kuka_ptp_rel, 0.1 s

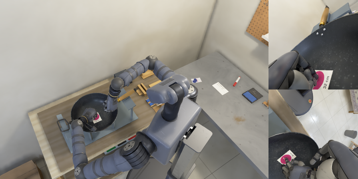R joints 85 19 -79 111 -98 79 98, 454 52 320, 68 22 -70, -73 32 -61, 4, tips 15 33 124, 16 60 125, 6 44 74, -10 40 66, -21 40 59. L joints 42 38 -56 84 103 -44 -60, 550 73 127, 11 -38 -92, -26 88 -39, 0, tips 21 -44 80, 17 -47 124, 6 -44 74, -10 -40 66, -22 -39 60. Torso joints 772. Base. Camera -169 549 1478, 39 -49 -78, -77 -64 2

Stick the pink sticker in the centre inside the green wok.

R: GRIP(4.3)
L: PTP_REL {A1 0.14, A2 -0.26, A3 -0.01, A4 -0.35, A5 -0.01, A6 -0.09, A7 -0.06}
L: SET_index({index_x 0.9, index_y 1.6, index_z -0.4})
